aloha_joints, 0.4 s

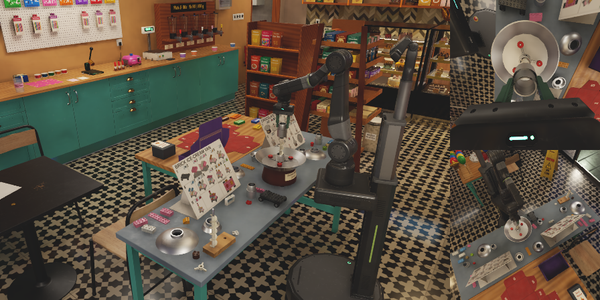R joints 21 16 97 0 67 75, 396 -199 346, 0 -1 -100, 100 -9 0, 47. Torso joints 531. Base. Camera 130 1826 1093, 26 -87 -41, -96 -29 0
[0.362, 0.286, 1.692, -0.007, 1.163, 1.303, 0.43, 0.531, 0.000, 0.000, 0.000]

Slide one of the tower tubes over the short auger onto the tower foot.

[0.365, 0.369, 1.773, -0.008, 0.998, 1.302, 0.34, 0.531, 0.000, 0.000, 0.000]
